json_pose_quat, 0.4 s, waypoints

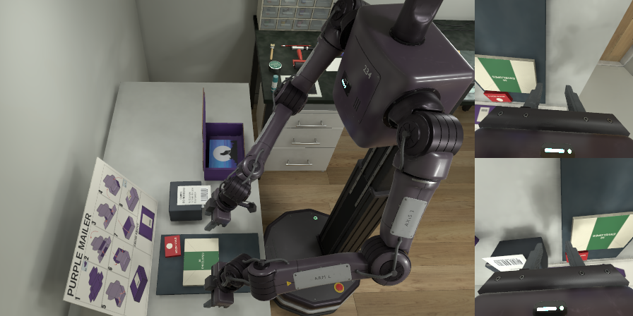R 524 74 63, 40 -6 -91, 13 99 0, 45. L 555 315 61, 40 -5 -92, 13 99 0, 45. Base. Camera 589 653 1157, -15 -60 -79, -98 17 5
{"right": {"position": [0.524, 0.074, 0.063], "rotation": [0.208, 0.065, 0.976, -0.016], "gripper": 0.045}, "left": {"position": [0.555, 0.315, 0.061], "rotation": [0.206, 0.064, 0.976, -0.013], "gripper": 0.045}, "base": [0.000, 0.000, 0.000]}

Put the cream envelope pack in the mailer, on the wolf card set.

{"right": {"position": [0.524, 0.077, 0.038], "rotation": [0.207, 0.065, 0.976, -0.015]}, "left": {"position": [0.554, 0.313, 0.038]}}
